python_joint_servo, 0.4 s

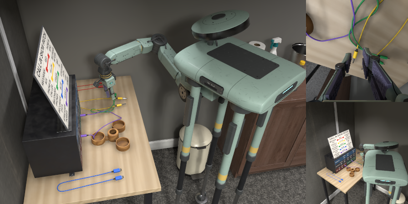R joints 17 108 -87 105 -71 97 3, 604 257 100, -1 -15 -99, 100 -8 0, 26. Torso joints 610. Base. Camera -558 1023 1154, 57 -54 -62, -67 -74 3
arm.servo_j([0.291, 1.884, -1.512, 1.832, -1.248, 1.698, 0.059])
arm.gripper.move(0.026)
torso.move(0.610)
base.move(0.000, 0.000, 0.000)

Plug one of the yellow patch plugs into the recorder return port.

arm.servo_j([0.353, 1.904, -1.517, 1.851, -1.196, 1.686, 0.278])
